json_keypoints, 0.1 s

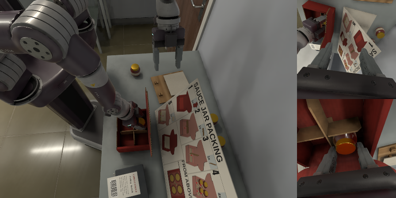R 461 -92 67, 38 18 -91, -42 91 0, 50. L 514 50 315, 19 -37 -91, 88 47 0, 66. Base. Camera 572 -323 734, -16 46 -87, 94 33 1
{"right": {"points": [415.2, -113.0, 176.2, 475.6, -123.3, 67.3, 446.2, -60.0, 67.3]}, "left": {"points": [491.2, 94.3, 424.3, 551.9, 70.3, 314.8, 475.8, 30.2, 315.2]}, "base": [0.0, 0.0, 0.000]}

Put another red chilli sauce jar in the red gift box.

{"right": {"points": [414.2, -113.3, 188.3, 474.5, -123.6, 79.3, 445.1, -60.3, 79.4]}, "left": {"points": [491.4, 94.4, 424.1, 552.1, 70.3, 314.7, 476.1, 30.2, 315.1]}}
